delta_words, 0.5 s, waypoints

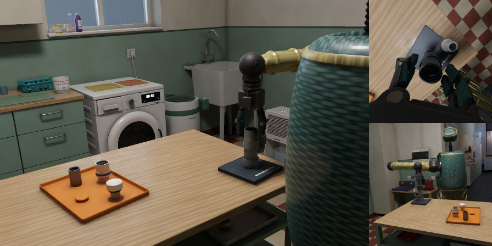R 220 403 1208, 0 100 0, 87 0 -49, 66. Base. Camera 561, -1 29 96, 100 4 0

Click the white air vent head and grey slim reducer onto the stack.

R left 72 up 31 near 28 tipaway 0 B500500500
